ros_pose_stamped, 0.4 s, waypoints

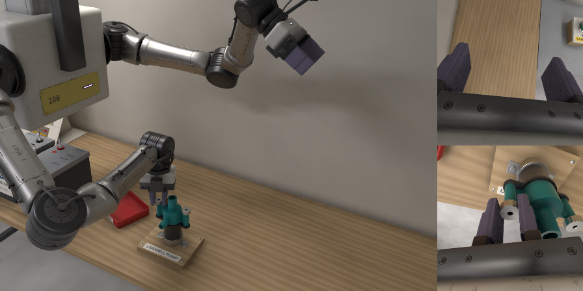R 359 11 155, 0 0 -100, 89 46 0, 22. L 699 129 593, 82 0 -57, 0 -100 0, 94. Base. Camera 865 -691 808, -37 80 -48, 89 44 5
right_pose: {position: {x: 0.3594, y: 0.0115, z: 0.1548}, orientation: {x: 0.518, y: 0.856, z: -0.001, w: 0.000}}
right_gripper: {position: 0.0220}
left_pose: {position: {x: 0.6988, y: 0.1295, z: 0.5930}, orientation: {x: 0.887, y: 0.000, z: 0.463, w: 0.001}}
left_gripper: {position: 0.0940}
base: {forward: 0.0000, left: 0.0000, turn_left: 0.000}

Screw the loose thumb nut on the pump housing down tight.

right_pose: {position: {x: 0.3594, y: 0.0115, z: 0.1567}, orientation: {x: 0.540, y: 0.841, z: -0.001, w: 0.000}}
right_gripper: {position: 0.0370}
left_pose: {position: {x: 0.6990, y: 0.1294, z: 0.5931}, orientation: {x: 0.887, y: 0.000, z: 0.463, w: 0.001}}
base: {forward: -0.0001, left: 0.0000, turn_left: 0.000}
